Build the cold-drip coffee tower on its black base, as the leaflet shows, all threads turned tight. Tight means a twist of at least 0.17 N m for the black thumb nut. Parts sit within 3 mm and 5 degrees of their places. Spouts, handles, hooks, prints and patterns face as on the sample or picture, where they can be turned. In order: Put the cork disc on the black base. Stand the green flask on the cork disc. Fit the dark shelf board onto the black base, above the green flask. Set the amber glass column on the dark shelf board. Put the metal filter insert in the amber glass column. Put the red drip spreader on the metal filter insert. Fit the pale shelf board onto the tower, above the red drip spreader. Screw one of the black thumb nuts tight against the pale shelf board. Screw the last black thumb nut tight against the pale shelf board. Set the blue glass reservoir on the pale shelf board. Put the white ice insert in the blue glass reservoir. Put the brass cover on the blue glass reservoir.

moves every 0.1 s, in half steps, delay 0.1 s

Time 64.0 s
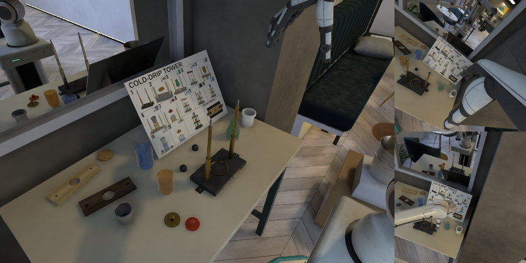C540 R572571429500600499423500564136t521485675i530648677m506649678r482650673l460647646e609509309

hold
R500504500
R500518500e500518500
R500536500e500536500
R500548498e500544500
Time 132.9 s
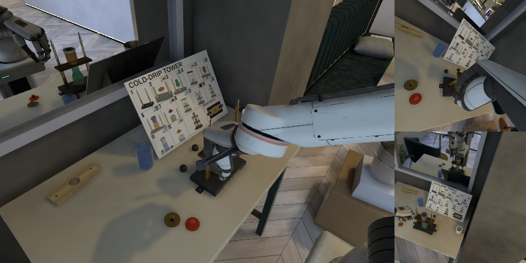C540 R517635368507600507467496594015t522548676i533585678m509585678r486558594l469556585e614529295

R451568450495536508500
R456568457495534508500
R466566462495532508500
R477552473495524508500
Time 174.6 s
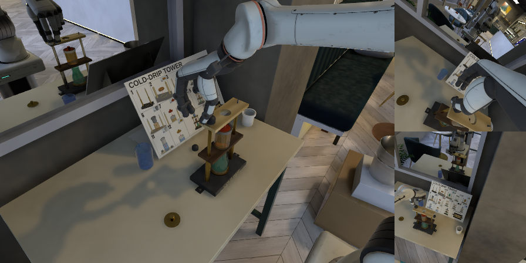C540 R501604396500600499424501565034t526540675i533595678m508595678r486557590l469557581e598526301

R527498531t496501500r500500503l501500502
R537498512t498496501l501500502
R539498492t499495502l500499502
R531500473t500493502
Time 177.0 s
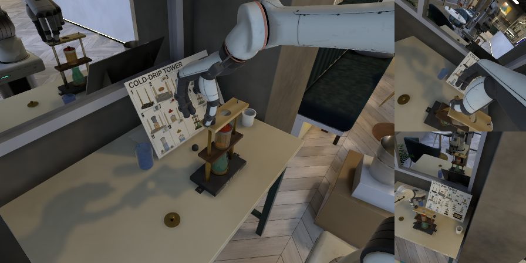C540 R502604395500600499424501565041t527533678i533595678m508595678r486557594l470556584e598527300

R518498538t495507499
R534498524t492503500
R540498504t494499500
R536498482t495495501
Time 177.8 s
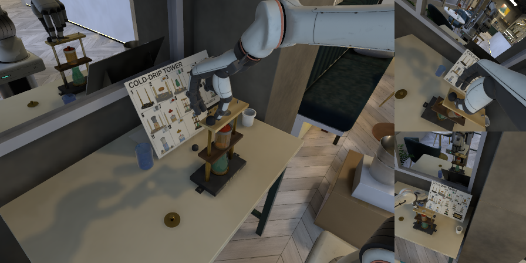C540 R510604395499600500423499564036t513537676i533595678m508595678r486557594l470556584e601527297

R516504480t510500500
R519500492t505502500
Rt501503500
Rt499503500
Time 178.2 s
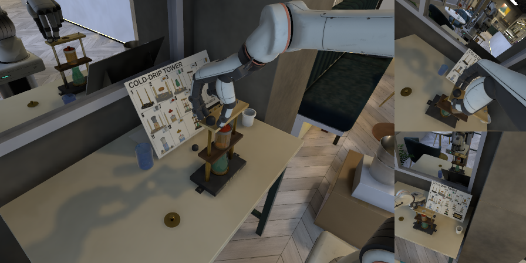C540 R512604391499600500424500564038t523536677i533595678m508595678r486557594l470556584e603527293

hold
R498500500
R488498499
R476498497
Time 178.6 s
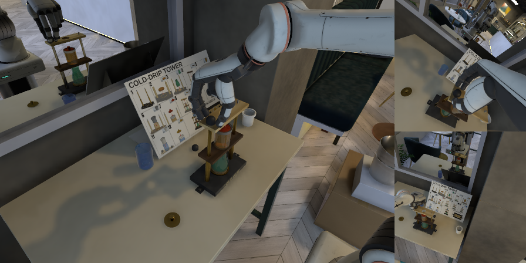C540 R511604391500600500424500564036t522538677i533595678m508595678r486557594l470556584e603527293

R466498500
R463500508
R466500518
R471500529t498504499
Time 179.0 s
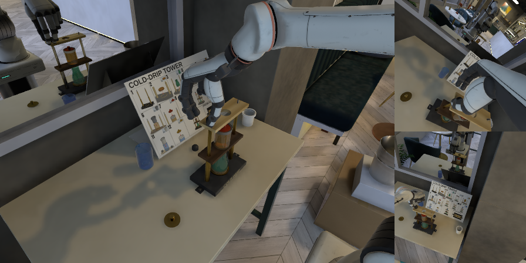C540 R504604392500600499424501565039t523534677i533595678m508595678r486557594l470556584e601527297

R486500539t496505499
R506500541t495504499
R526498535t493502499
R538498520t495499500
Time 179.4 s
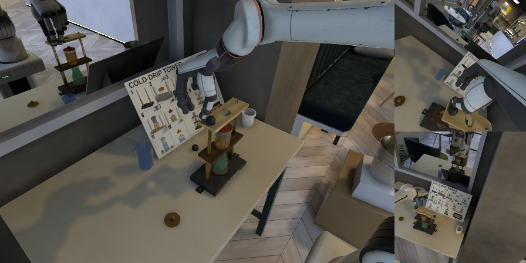C540 R502604399500600499424501565033t522541676i533595678m508595678r486557594l470556584e596526303

R541500496
R537500476t500496501
R520498464t503495501
R499500458
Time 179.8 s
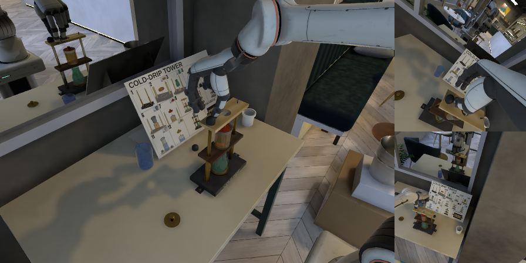C540 R510604398499600500424499564032t516542675i533595678m508595678r486557594l470556584e598527299

R478502463t508495501
R462502476t510500501
R458502501t510505500
R463502522t505508499
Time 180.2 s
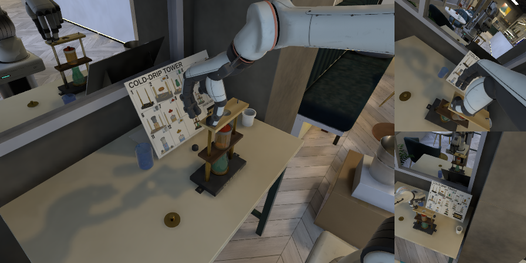C540 R505604392500600500424500564043t523531678i533595678m508595678r486557594l470556584e601527297

R482502536t501508499
R502500540t498506499
R522498535t495504500
R538498520t494501500
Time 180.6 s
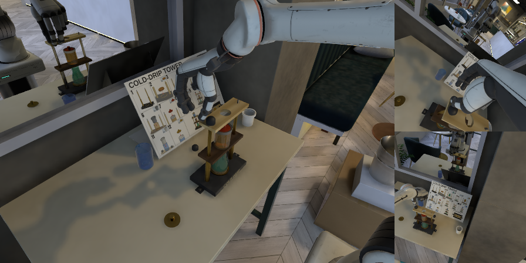C540 R502604399500600499424501565034t526540676i533595678m508595678r486557594l470556584e596526303

R541500496t496498500
R539502478t496494501
R530502467t498490502
R520502462t501488502
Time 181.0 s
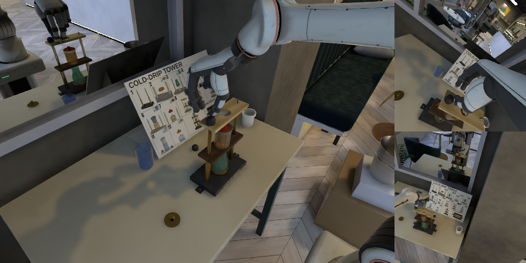C540 R510604399499600500424499564028t519546675i533595678m508595678r486557594l470556584e598527299

R510504461t503488502
R504502466t503494501
R502498482t501501500
Rt501503500
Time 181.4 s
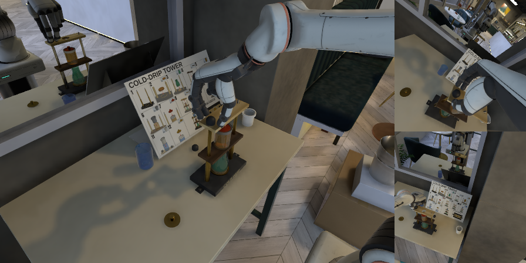C540 R512604391499600500424500564040t521534677i533595678m508595678r486557594l470556584e603527293

Rt500504500
hold
Rt500503500i500497500m500497500
R500504498t500508500i500492500m500491500
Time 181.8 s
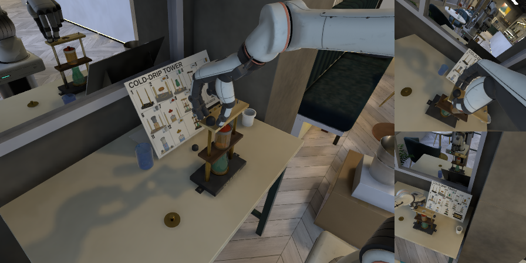C540 R512604391500600500424500564036t521538677i533595678m508595678r486557594l470556584e603527293

R500508498t500509500i500492500
Rt501508498i500497499m500497499r500500499l500500499
R502500500500502500500t500501500i500498500m500499500r500500501l500500501
R502502500500520500500t500502499i501500500r500500501l500500501
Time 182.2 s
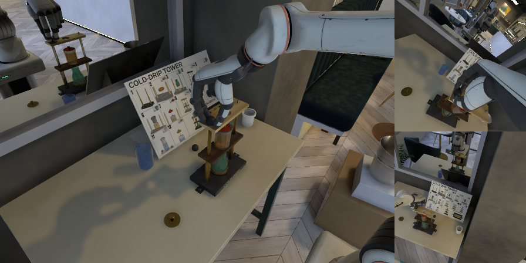C540 R512605391500600499424500565021t521545677i533588677m508588678r486557593l470556584e603527293

R500500500500538500500t501512497i499495499m500493498r500500498l501500498
R500500500500546500500t502522493i498490497m500489495r500500496l501500496
R500500500500550498500t504526491i498488496m500487494r500500496
R500500500500552498500r500500496l501501496
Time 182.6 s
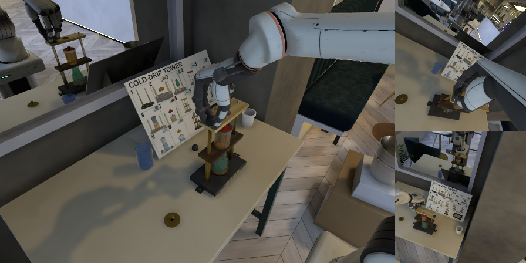C540 R512606391500600499445501583017t519548676i533586678m509586678r486557591l470556582e605528293

R500498502500554498500t506525492i498489496m499487494r500500496
R500498502500556500500t507525492m499486494r500501496l501501497
R500498500500556500500t508525492r500501496l500501497
R502498500500558498500
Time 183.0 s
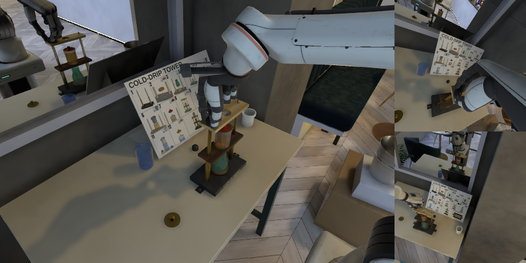C540 R512606391499600499483501599016t517548676i534584677m509587678r486557586l470557578e604527296

R502498502500558498500t510525492r500501496l500501497
R502498502498558498500t511522493i498491497m499487494r500501496l500501497
R500498500498558498500t511525492i498490497m499486494l500501497
R500498500498558498500r499502498l500501498
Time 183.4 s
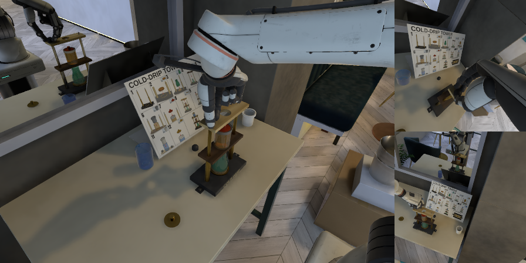C540 R512605391499600500526501596016t517548676i534584677m509586678r486558581l469559574e596526303

R500498502498558498500t512525491
R500498502498558498500i497489496r499502499
R500498502498556498500
R502500502498558500500t515525492
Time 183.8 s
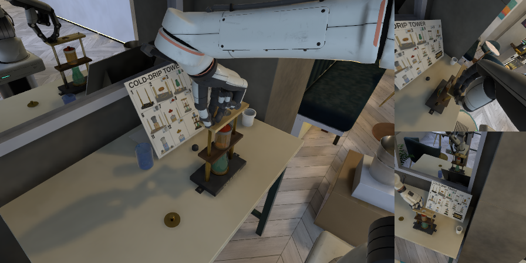C540 R512605391500600500564500577015t516549675i535584677m509585677r486560580l469559572e584527310

R502500500498560500500
R502498500498560500500
R500500504496558500500t517525491i497487495m499489495r500501499
R500500504496548500500
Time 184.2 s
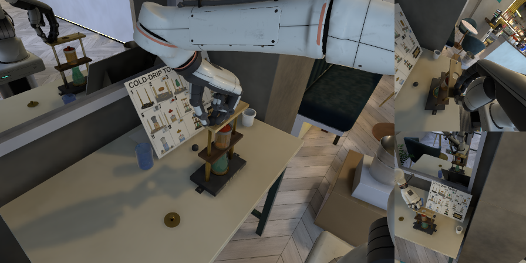C540 R511605391500600501591500542014t516549676i534585677m509584677r485561580l469559572e573531317

R502500502498528500500
hold
R504500500498502500500
Rt516526491
